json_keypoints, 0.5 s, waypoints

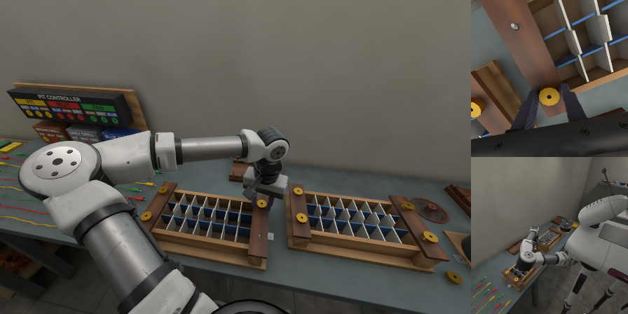R 601 2 952, 0 0 -100, 18 98 0, 37. Base. Camera 254 16 1409, 77 15 -63, 19 -98 0
{"arm": {"points": [601.0, 1.2, 1072.4, 596.0, -26.4, 952.3, 606.3, 29.6, 952.4]}, "base": [0.0, 0.0, 0.000]}

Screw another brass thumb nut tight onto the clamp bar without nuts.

{"arm": {"points": [601.1, 0.6, 1073.4, 599.2, -8.9, 953.3, 602.9, 10.7, 953.4]}, "base": [0.0, 0.2, 0.000]}
